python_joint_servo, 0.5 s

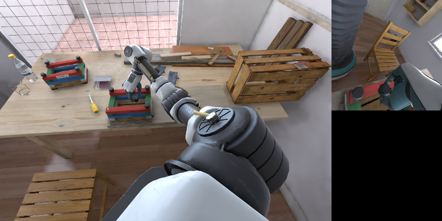R joints 37 28 68 62 -110 -88, 485 -355 204, 0 0 -100, 0 100 0, 13, tips 15 27 124, 15 66 125, 7 45 62, -11 43 56, -22 42 51. Torso joints 450. Base. Head -51 54. Camera 34 -63 793, 38 -45 -81, -77 -64 0
arm.servo_j([0.644, 0.492, 1.181, 1.081, -1.913, -1.540])
arm.gripper.move(0.013)
arm.move_thumb(0.015, 0.027, 0.124)
arm.move_index(0.015, 0.066, 0.125)
arm.move_middle(0.007, 0.045, 0.062)
arm.move_ring(-0.011, 0.043, 0.056)
arm.move_little(-0.022, 0.042, 0.051)
torso.move(0.450)
base.move(0.000, 0.000, 0.000)
head.move(-0.883, 0.939)

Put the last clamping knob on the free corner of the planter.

arm.servo_j([0.632, 0.497, 1.206, 1.089, -1.918, -1.526])
arm.gripper.move(0.000)
arm.move_thumb(0.016, 0.045, 0.119)
arm.move_index(0.018, 0.048, 0.119)
arm.move_middle(0.007, 0.045, 0.063)
arm.move_ring(-0.011, 0.043, 0.055)
arm.move_little(-0.022, 0.042, 0.050)
base.move(0.042, 0.000, 0.219)
